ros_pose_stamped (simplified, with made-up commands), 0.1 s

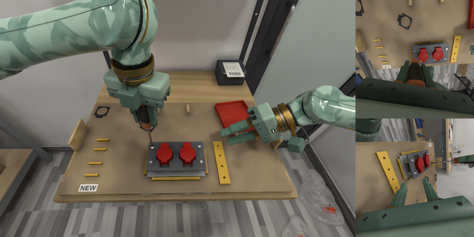R 401 -142 122, -1 82 -57, -1 57 82, 42. L 395 74 209, 0 1 -100, -30 -95 0, 29. Base. Head 0 50. Camera 151 -1 500, 64 0 -77, 0 -100 0
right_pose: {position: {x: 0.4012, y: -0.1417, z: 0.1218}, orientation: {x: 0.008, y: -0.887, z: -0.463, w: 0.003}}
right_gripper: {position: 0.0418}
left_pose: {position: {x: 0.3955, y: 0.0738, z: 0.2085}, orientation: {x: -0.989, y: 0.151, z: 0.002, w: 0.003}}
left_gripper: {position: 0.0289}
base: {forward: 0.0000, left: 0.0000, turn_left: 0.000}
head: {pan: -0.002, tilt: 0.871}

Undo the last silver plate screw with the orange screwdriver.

right_pose: {position: {x: 0.4012, y: -0.1416, z: 0.1217}, orientation: {x: 0.008, y: -0.886, z: -0.463, w: 0.003}}
left_pose: {position: {x: 0.3950, y: 0.0737, z: 0.2081}, orientation: {x: -0.914, y: 0.406, z: 0.001, w: 0.003}}
left_gripper: {position: 0.0000}
base: {forward: 0.0000, left: 0.0001, turn_left: 0.000}
